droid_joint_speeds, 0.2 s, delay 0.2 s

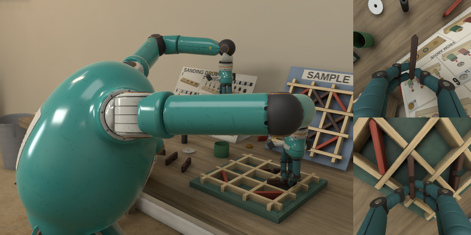R joints 113 60 -86 96 99 -73 -23, 544 -127 830, 2 11 -99, 14 98 11, 6, tips 0 -12 145, 12 11 146, -12 11 145. L joints 122 97 -90 102 -75 88 119, 487 391 935, 0 1 -100, 3 100 1, 6, tips 0 12 144, 12 -11 146, -12 -12 146. Torso joints 379. Base. Camera 40 -1082 1320, 16 95 -28, 99 -16 0

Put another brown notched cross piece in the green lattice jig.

[0.00, 0.00, 0.00, -0.01, 0.00, 0.00, -0.01, 0.93, 0.000, -0.043, 0.014, 0.000, 0.036, 0.011, 0.000, 0.039, 0.011, 0.00, -0.02, 0.00, 0.00, 0.00, 0.00, 0.00, 1.00, 0.000, 0.000, 0.000, 0.000, 0.000, 0.000, 0.000, 0.000, 0.000, 0.000, 0.000, 0.000, 0.00]
